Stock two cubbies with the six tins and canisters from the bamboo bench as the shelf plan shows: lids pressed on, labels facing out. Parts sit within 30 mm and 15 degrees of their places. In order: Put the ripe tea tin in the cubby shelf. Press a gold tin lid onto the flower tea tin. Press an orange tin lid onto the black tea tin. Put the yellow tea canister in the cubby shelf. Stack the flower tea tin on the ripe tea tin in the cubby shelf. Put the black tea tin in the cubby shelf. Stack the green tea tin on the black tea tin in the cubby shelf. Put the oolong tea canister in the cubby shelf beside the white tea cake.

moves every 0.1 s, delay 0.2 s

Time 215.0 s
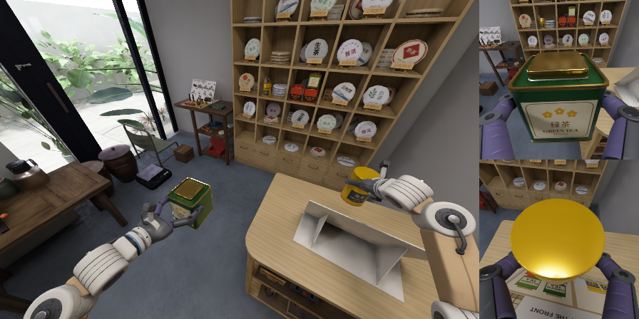C538 R619616360529564571593500463076t500451646i500544647e607605257 L458610334542526587590500457096t500557647i500444647e429617220 E500538

B538561499
B536558500
B535557500
R500498497 B533554499
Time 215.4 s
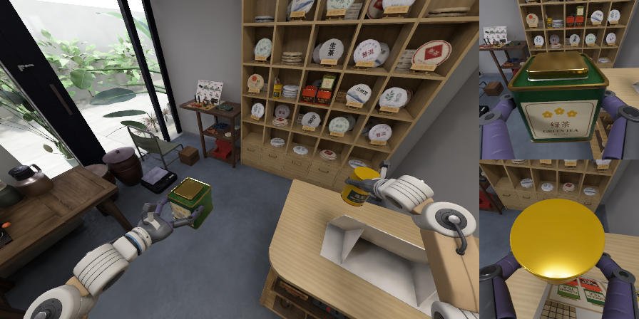C538 R619616359529564571593500463076t500451646i500544647e604605258 L458610334542526587590500457096t500557647i500444647e426617221 E500538

B531551499
B528546500
B526542500
B524537499
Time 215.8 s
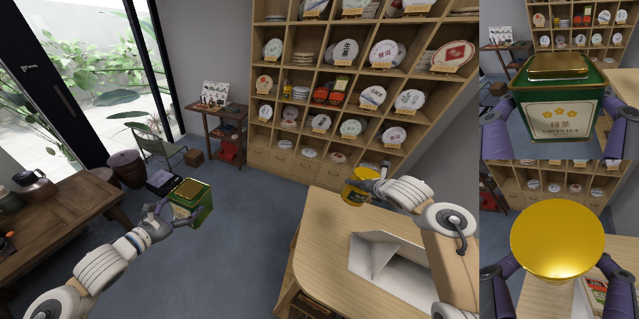C538 R619616359529564571593500463076t500451646i500544647e605606258 L458610334542526587590500457096t500557647i500444647e426617221 E500538

B520531499
B516526500
B512520500
B509514500
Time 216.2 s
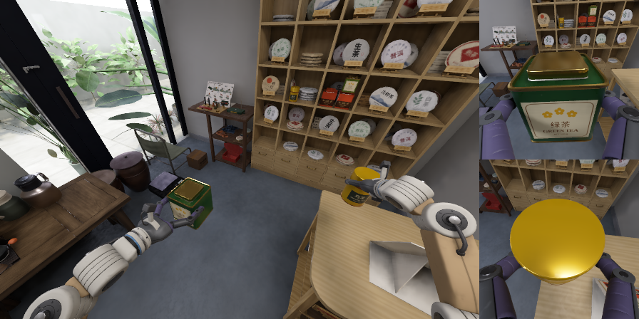C538 R619616359529564571593500463076t500451646i500544647e606606257 L458610333542526587590500457096t500557647i500444647e427616220 E500538

B505509500
hold
hold
hold
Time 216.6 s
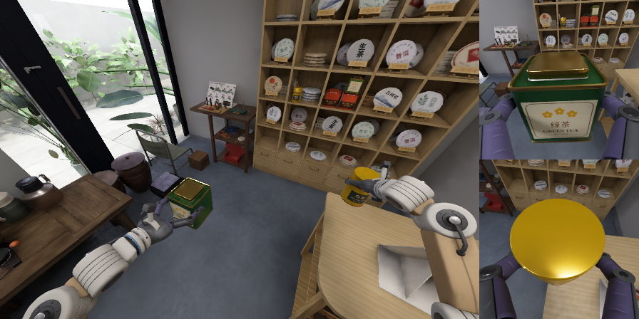C538 R619616359529564571593500463076t500451646i500544647e604606258 L458610333542526587590500457096t500557647i500444647e426617221 E500538

hold
hold
hold
hold
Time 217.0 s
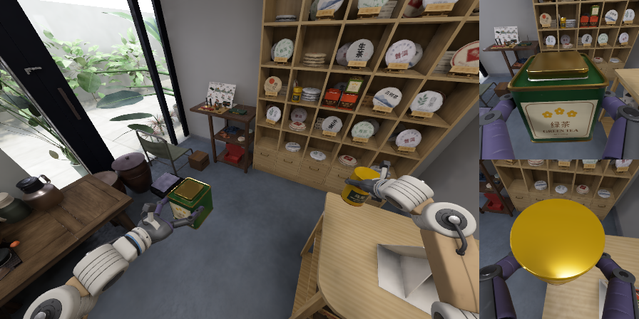C538 R619616360529564571593500463076t500451646i500544647e604605259 L458610334542526587590500457096t500557647i500444647e425617222 E500538

hold
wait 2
B502500500
B505500500
B507500500
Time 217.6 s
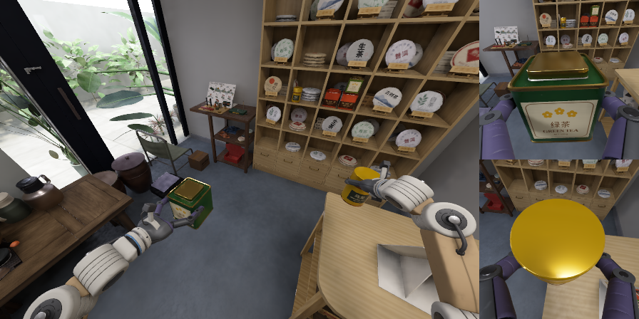C538 R619616360529564571593500463076t500451646i500544647e604605259 L458610334542526587590500457096t500557647i500444647e425617222 E500538

B509500499
B511499499
B513499500
B515500500
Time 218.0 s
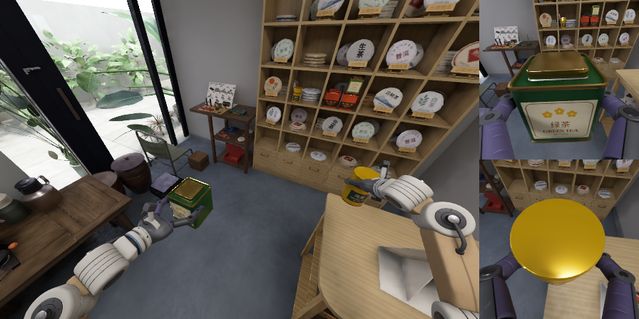C538 R619616360529564571593500463076t500451646i500544647e604605259 L458610334542526587590500457096t500557647i500444647e425617222 E500538

B516500499
B518499499
B521499499
B523499499
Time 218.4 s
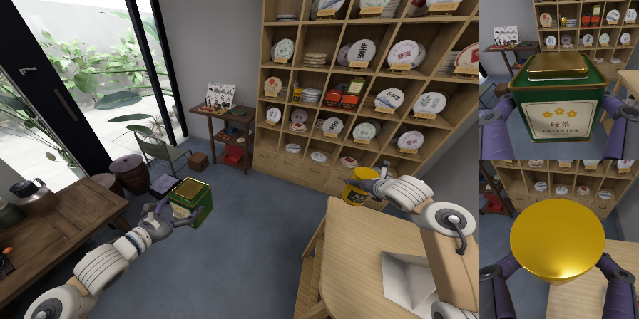C538 R619616360529564571593500463076t500451646i500544647e604605259 L458610334542526587590500457096t500557647i500444647e425617222 E500538

B525499499
B526499499
R499497498 B528498498
B530498498
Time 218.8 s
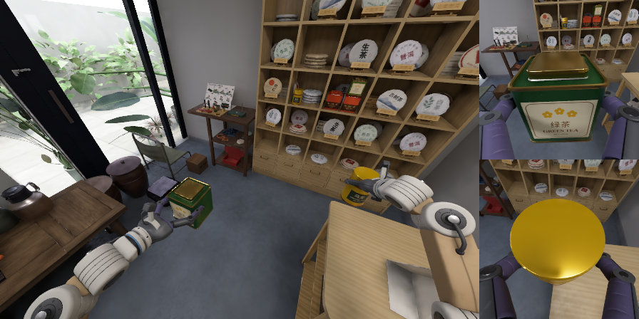C538 R619616360529564571593500463076t500451646i500544647e604605259 L458610334542526587590500457096t500557647i500444647e425617222 E500538

B531499499
B534499499
B535498498
B536498498
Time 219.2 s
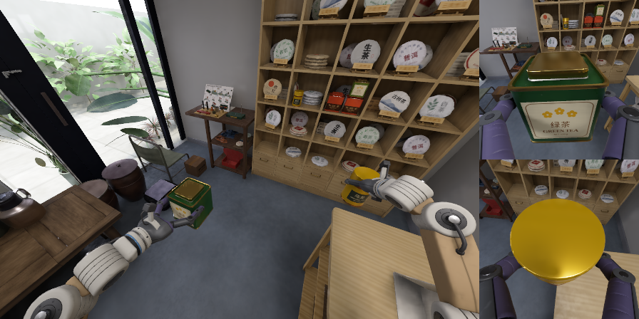C538 R619616360528564571593500463076t500451646i500544647e604605261 L458610334542526587590500457096t500557647i500444647e425617224 E500538

B537499498
B539498498
B541498498
B543498498
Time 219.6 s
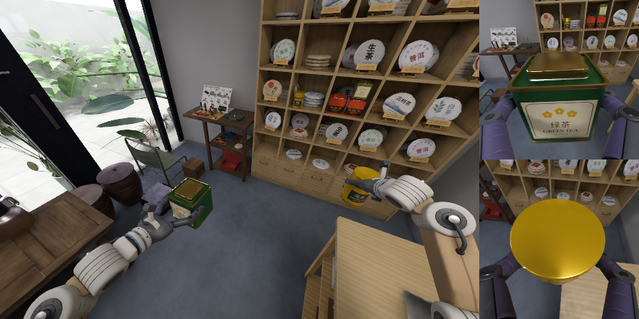C538 R619616360529564571593500463076t500451646i500544647e604605259 L458610334542526587590500457096t500557647i500444647e425617222 E500538

B543498498
B545498498
B545498498
B546498498
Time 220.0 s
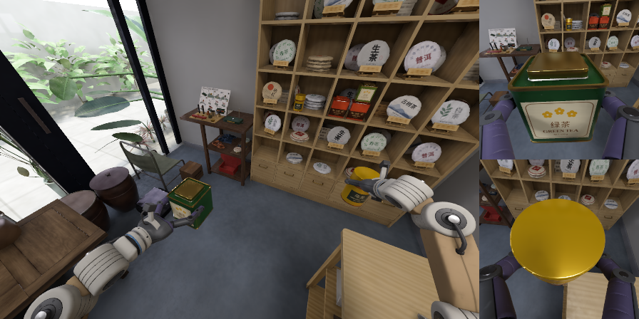C538 R619616360529564571593500463076t500451646i500544647e604605259 L458610334542526587590500457096t500557647i500444647e425617222 E500538

B548498498
B548498498
B549498498
B549498498
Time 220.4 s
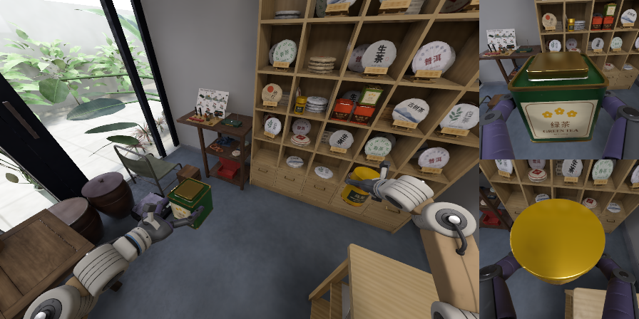C538 R619616360529564571593500463076t500451646i500544647e604605259 L458610334542526587590500457096t500557647i500444647e425617222 E500538

B550498498
B551497498
B551497497
B552498497
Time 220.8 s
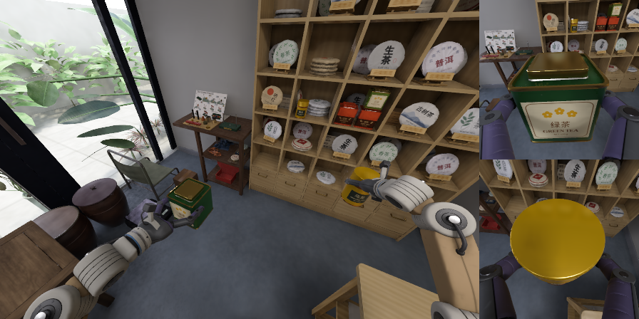C538 R619616359529564571593500463076t500451646i500544647e604605261 L458610334542526587590500457096t500557647i500444647e425617224 E500538

B552498498
B551498498
B552498497
B553497497
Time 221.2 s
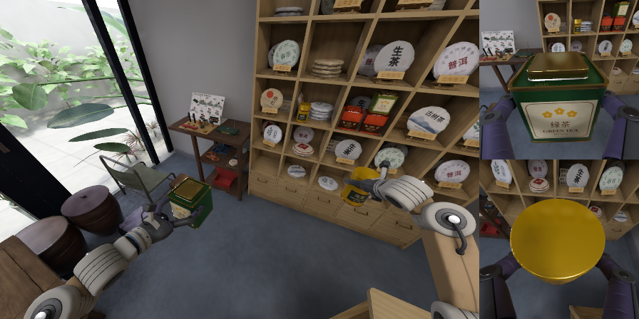C538 R619616359529564571593500463076t500451646i500544647e604605258 L458610334542526587590500457096t500557647i500444647e425617221 E500538

B553497498
B552498498
B550498498
B551498498
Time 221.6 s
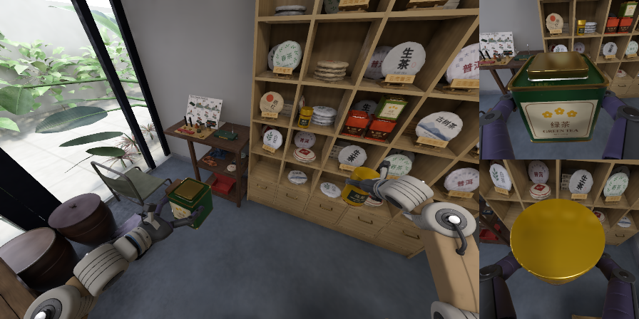C538 R619616360529564571593500463076t500451646i500544647e604605261 L458610334542526587590500457096t500557647i500444647e425617225 E500538

B552498497
B551497497
B550497498
B549498498
